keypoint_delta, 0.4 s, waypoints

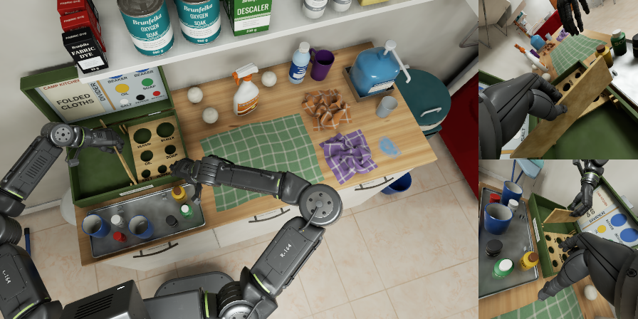R -158 988 319, 0 100 0, -88 0 47, 81, tips 13 -10 103, 18 89 104, 3 90 105, -11 90 102, -24 88 86. L -396 1005 427, 7 100 0, -94 7 -35, 0, tips 14 -32 104, 18 -45 106, 4 -43 105, -11 -40 102, -23 -40 91. Base. Camera 2077, 1 93 37, 100 -1 0

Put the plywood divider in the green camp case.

R500500500501500500501500500 L498507523501500502503500492t497469482i497520489m500507496r502506497l501499500 B500500500
